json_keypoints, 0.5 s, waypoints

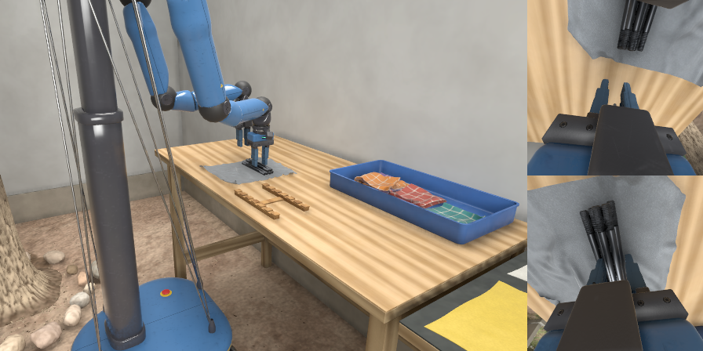R 462 14 28, -1 4 -100, 100 -1 -1, 35. L 471 159 72, 0 -3 -100, -100 0 0, 24. Base. Camera -331 -1233 478, 52 79 -32, 84 -54 1
{"right": {"points": [462.6, 9.4, 147.7, 434.0, 13.9, 28.0, 489.2, 13.3, 27.5]}, "left": {"points": [470.8, 162.8, 192.1, 448.9, 159.5, 72.2, 492.9, 159.4, 72.2]}, "base": [0.0, 0.0, 0.000]}

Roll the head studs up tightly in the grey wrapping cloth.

{"right": {"points": [462.7, 9.4, 143.7, 434.1, 13.8, 24.0, 489.4, 13.2, 23.5]}, "base": [-0.1, 0.0, 0.000]}
